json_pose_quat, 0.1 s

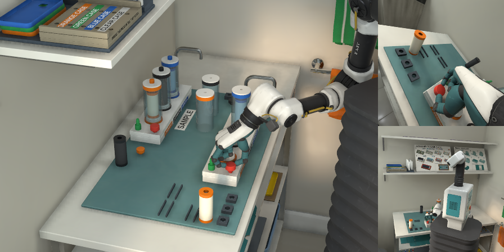R 347 -317 880, 2 2 -100, 94 -33 1, 14, tips 18 26 107, 18 65 108, 7 45 63, -10 42 56, -22 42 51. Base. Camera 1228 858 1889, -46 -72 -51, -84 54 -1
{"arm": {"position": [0.347, -0.317, 0.880], "rotation": [0.002, -0.817, -0.577, -0.012], "gripper": 0.014, "thumb": [0.018, 0.026, 0.107], "index": [0.018, 0.065, 0.108], "middle": [0.007, 0.045, 0.063], "ring": [-0.010, 0.042, 0.056], "little": [-0.022, 0.042, 0.051]}, "base": [0.000, 0.000, 0.000]}

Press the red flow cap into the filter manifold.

{"arm": {"position": [0.348, -0.317, 0.881], "rotation": [0.001, -0.817, -0.577, -0.013], "gripper": 0.000, "thumb": [0.018, 0.033, 0.103], "index": [0.019, 0.057, 0.105], "ring": [-0.011, 0.042, 0.056], "little": [-0.021, 0.041, 0.052]}}
